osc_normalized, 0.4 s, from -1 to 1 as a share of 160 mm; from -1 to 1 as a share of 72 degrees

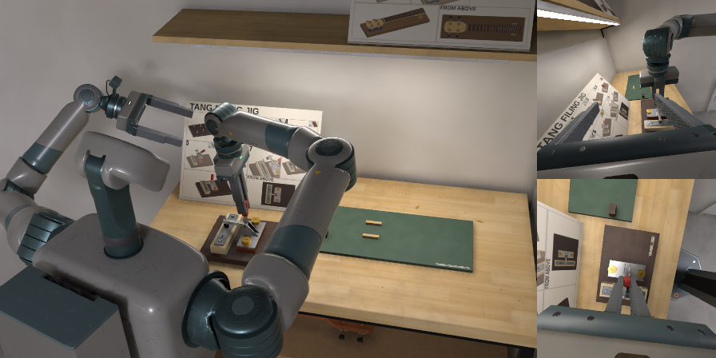R 572 124 130, 3 -12 -99, -96 -28 0, 14. L 609 327 304, 42 -84 -34, -90 -42 -8, 128. Base. Camera -518 -696 1114, 69 47 -55, 53 -85 -6

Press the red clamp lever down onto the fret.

[-0.002, 0.009, -0.002, -0.010, -0.005, -0.001, 0.81, 0.000, 0.000, 0.000, 0.000, 0.000, 0.000, -1.00, 0.000, 0.000, 0.000]
